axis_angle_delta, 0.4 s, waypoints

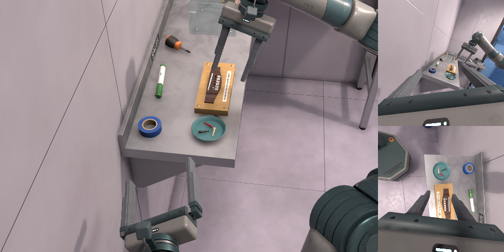R 652 158 127, -4 34 -94, 72 66 21, 70. L 378 469 171, 92 -38 -7, -32 -86 41, 128. Camera -264 670 1014, 64 -27 -72, -43 -90 -4

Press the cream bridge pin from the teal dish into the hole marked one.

right position: 0.7 3.4 -1.5; rotation: -0.75 -0.15 0.64 20.5
left position: 0.0 0.0 0.0; rotation: 0.52 -0.67 -0.53 0.1
